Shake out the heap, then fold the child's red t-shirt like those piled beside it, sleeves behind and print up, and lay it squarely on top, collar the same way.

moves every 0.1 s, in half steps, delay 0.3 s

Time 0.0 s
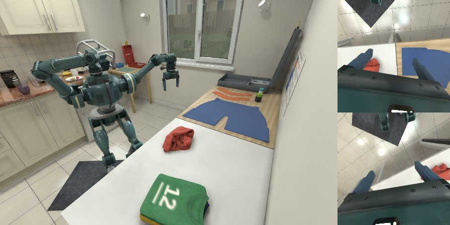C530 R398585453500600500581499559110e324544457 L501601522500600501580500560110e471559589

hold
B503499502
B512497507
B523494514
B534492522
B544489528
B553488532
B558487535
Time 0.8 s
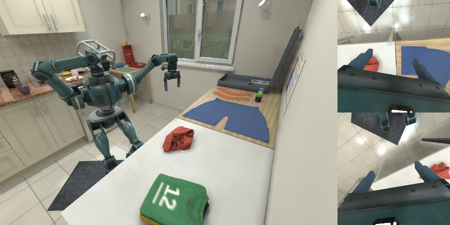C530 R403584448500600500579500562110e328544452 L504601520500600501578500562110e472559587

B561486538
B563485540
B562486539
B559487537
B554488534
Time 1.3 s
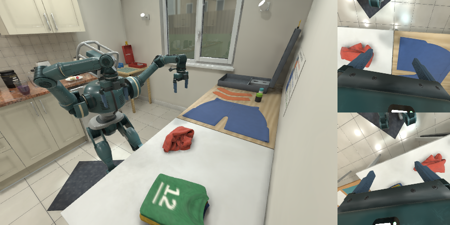C530 R430585427500600500570500571110e353544423 L520601511500600500569500572110e479559574

B547489529
B538491523
B527493517
B515496511
hold
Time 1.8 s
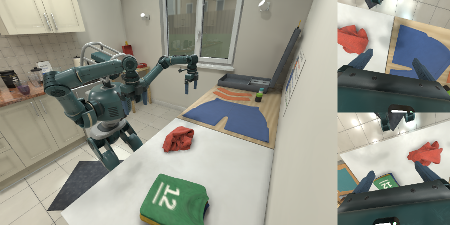C530 R458585410500600501560499580110e384544394 L537601505499600501559500580110e488559562

hold
hold
hold
hold
hold
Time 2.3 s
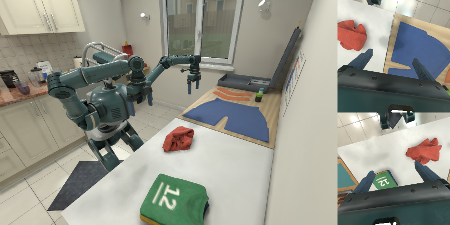C530 R463584408500600500558500581110e393544388 L540601505499600500557500582110e491559559

R504508501500506500500
R510518503500514500495
R513530504500524500500
R517536505500530500492
R519540506500532500500
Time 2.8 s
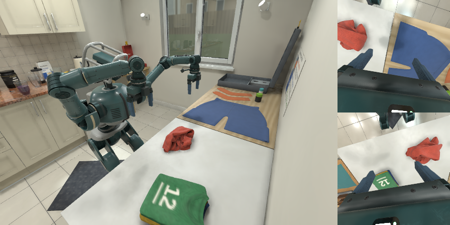C530 R464586408500600501561499579110e393544388 L540601505499600501557500582110e491559559

R519540506500532500496
R519540506500532500500e513498511
R519540506500532500496e515496513
R518538508500532500500
R518538508500532500497
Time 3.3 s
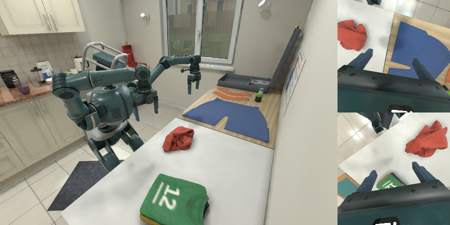C530 R469596409500600501581500559097e396545389 L540601505499600501557500582110e491559559

R519540506500532500500
R519540506501532498496
R519540506501532498500
R519538506500532500497
R519538506500532500500
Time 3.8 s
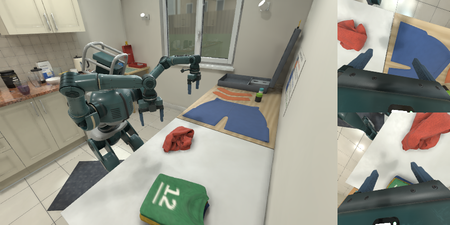C530 R474607411500600501595500532087e402545392 L540601505499600501557500582110e491559559

R519540506498532499496e523514501
R519540506498532499500e523516499
R519540506500532500497e525518500
R519538506500532500500e523516501
R518538508501532498496e523516501
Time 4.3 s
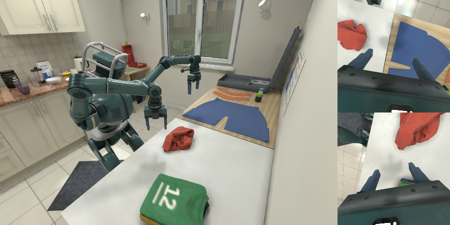C530 R479618413500600500600500501079e408547394 L540601505499600501557500582110e491559559

R518538508501532498500e524516504
R519540506500532500496e525520502
R519540506500532500500e526520504
R519540506500532500497e525522502
R517540505500532500500e525526495
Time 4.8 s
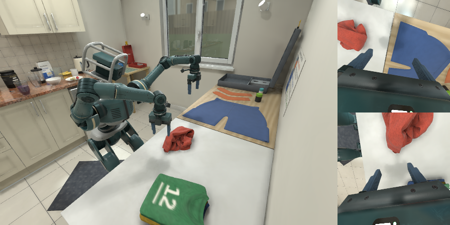C530 R484628415500600500596500471069e415552395 L540601505499600501557500582110e491559559

R519538506500532500496e525528495
R519538506501532498500e524524504
R518538508501530498500e522518509
R515532505498526499500e521518507
R511522504498518499500e514516502
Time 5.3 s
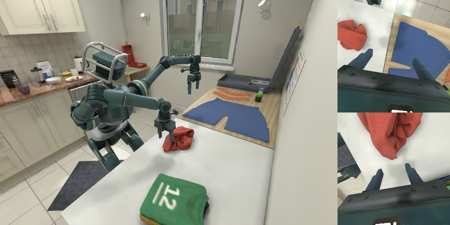C530 R490639416500600500582501443061e422559395 L540601505500600501557500582110e491559559

R505512504500508500500
R502502501
hold
hold
R496508505500504500507
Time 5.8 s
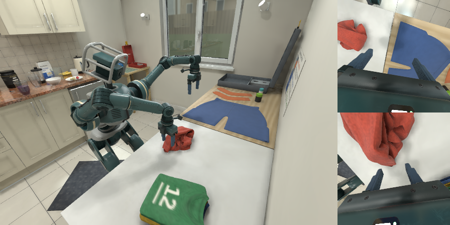C530 R493646418500600500571500430061e426563396 L540601505499600501557500582110e491559559

R492520512500506500523
R490534518500508500500e508512496
R491542520500510500500e511522491
R492548518
R494550513
R498540508
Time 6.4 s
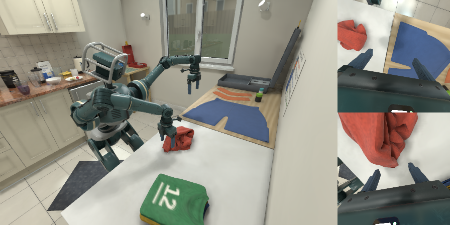C530 R491650420500600500568500427082e427564396 L540601505499600500557500582110e491559559

R499530504
R500516500
hold
hold
R500500500
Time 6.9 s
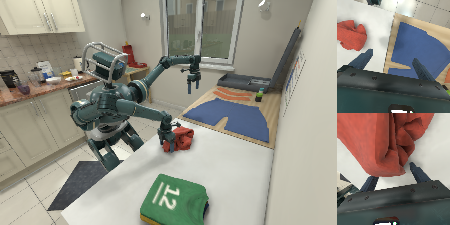C530 R490661423500600500566500425084e431570396 L540601505499600501557500582110e491559559

R500504500
R500508500
R500510500
R502510501
R502510501
R500500500
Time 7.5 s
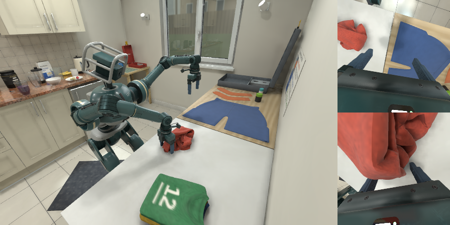C530 R490663423500600500566500425084e431570396 L540601505499600501557500582110e491559559

hold
hold
hold
hold
hold
R500500500500502500484
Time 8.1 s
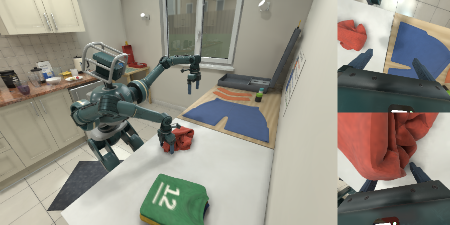C530 R490663423500600500566500425084e431571395 L540601505499600501557500582110e491559559

hold
hold
hold
R500500500500500500490
R500500500500500500490
R500500500500500500490
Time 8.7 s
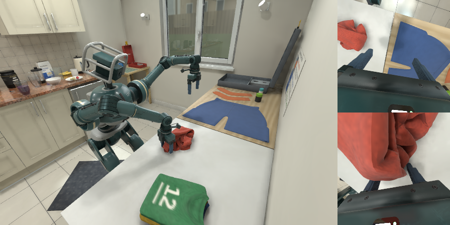C530 R490663423500600500565500424068e431571395 L540601505499600501557500582110e491559559

hold
hold
hold
R500500500500500500490
R500500500500500500490
R500500500500500500493
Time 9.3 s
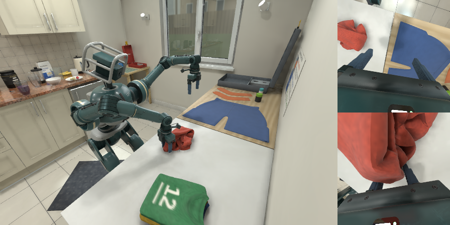C530 R490663423500600500565500424050e431571395 L540601505499600501557500582110e491559559

hold
hold
hold
R500500500500500500490
R500500500500500500490
R500500500500500500492
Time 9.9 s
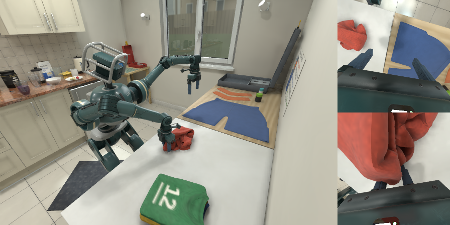C530 R490663423500600500565500424034e431571395 L540601505499600501557500582110e491559559

hold
hold
hold
R500500500500500500491
R500500500500500500491
hold
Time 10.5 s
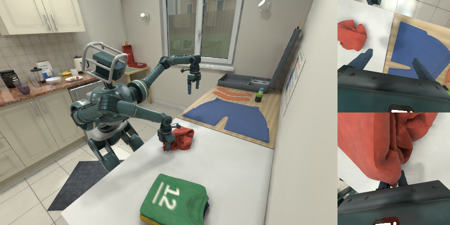C530 R490663423500600500565500424017e431571395 L540601505499600501557500582110e491559559

R500500500500500500495
hold
hold
hold
hold
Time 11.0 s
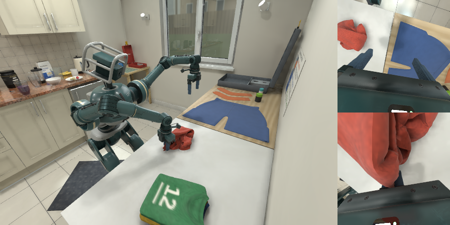C530 R490663423500600500565500424005e431571395 L540601505499600501557500582110e491559559

hold
R501484503
R501462503
R503438505
R504422508
R503418505
R503418505503500499500
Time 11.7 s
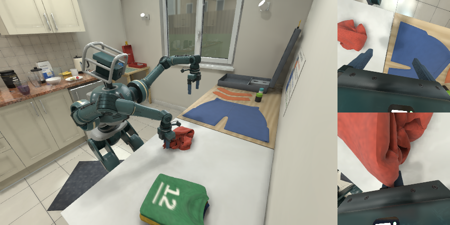C530 R490658423500600500565500424005e430569395 L540601505499600501557500582110e491559559

R504422508509498492500e471470493
R504426508515496486500e461472479
R504430508521496481500e454480466
R504432508522496478500
R504432508524496478500
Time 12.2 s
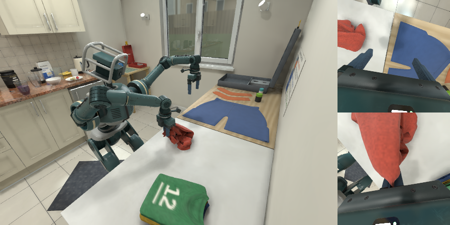C530 R491636425504600504566500425005e424560395 L540601505499600501557500582110e491559559

R504432508524496478500
R504432508524496478500
R504432508522496476500
R502432507522496478500
R502430507524496478500e465506472
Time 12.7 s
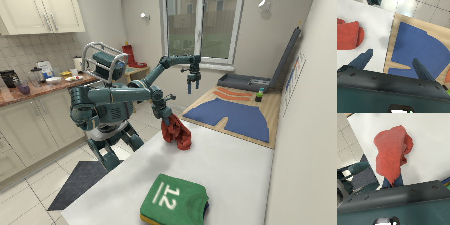C530 R492617427524594525569502428005e412557385 L540601505499600500557500582110e491559559

R502430507524494478500e468508475
R502428507522494476500
R504430508522496476500
R502428507524496478500
R502430507524496478500
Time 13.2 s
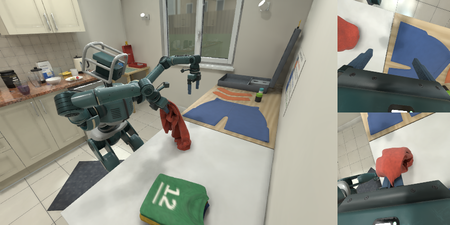C530 R493598429541579545572502431005e402559377 L540601505499600500557500582110e491559559

R500428506524496478500
R500428506524494478500
R501430504522494478500
R501444504519496481500e490510491
R501460504512498487500e494506494
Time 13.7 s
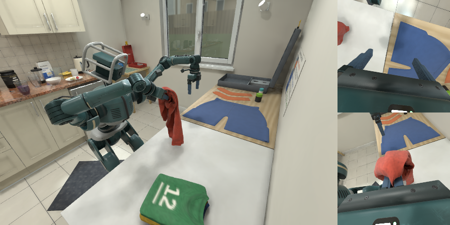C530 R493578431554557562575501434005e396563371 L540601505499600500557500582110e491559559

R499478502506500494500e499504496
R501492498503500497500e499502497
hold
hold
hold
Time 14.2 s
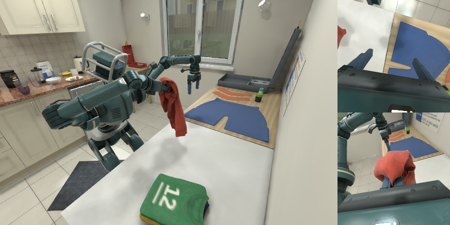C530 R493566431558542569577500436005e395566368 L540601505499600501557500582110e491559559

hold
R499494502 L500494500
R499484502e502484501 L500484500e500484500
R500474500e500472500 L500472500e500472500
R500466500e500464500 L500464500e500464500
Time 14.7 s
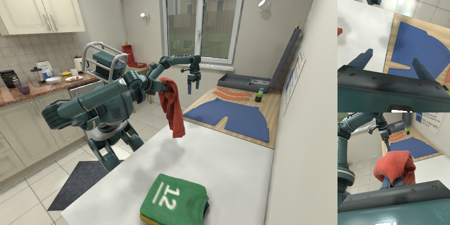C530 R493566431558542569577500436005e395566368 L540601505499600501557500582110e491559559

R500456500e502462501 L500458500e500460500
R500446500e503456503 L500448500e499454497
R498454499e502458501 L500454500e499456497
R500460500e500460500 L500460500e500460500
R500462500e500460500 L500462500e500462500
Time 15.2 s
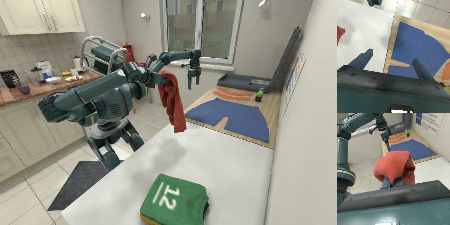C530 R493557431558542569577500436005e395559369 L540592505499600501557500582110e491551559

R500460500e502460501 L500460500e500462500
R500460500e503462499 L500462500e500462500
R500458500e502460501 L500460500e500460500
R500462500e500460500 L500462500e500460500
R500462500e501462498 L500462500e500460500
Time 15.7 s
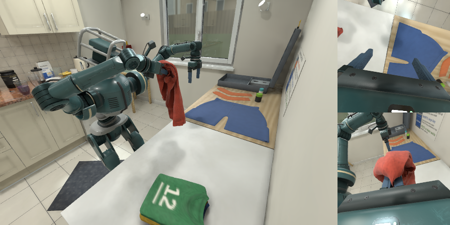C530 R493545431558542569577500436005e395547369 L540580505499600501557500582110e490540559

R500460500e501462498 L500460500e500460500
R500458500e500460500 L500458500e500460500
R499460502e500460500 L500460500e500460500
R499460502e500460500 L500460500e500460500
R500460500e500460500 L500460500e500460500
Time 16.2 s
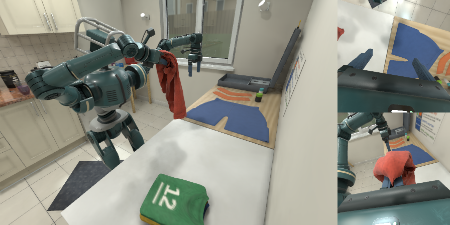C530 R493534431558542569577500436005e395536369 L540569505499600501557500582110e490529559

R500462500e500462500 L500462500e500460500
R500460500e500462500 L500462500e500460500
R500460500e500462500 L500460500e500462500
R500462500e500462500 L500462500e500462500
R500464500e501462498 L500464500e501462503
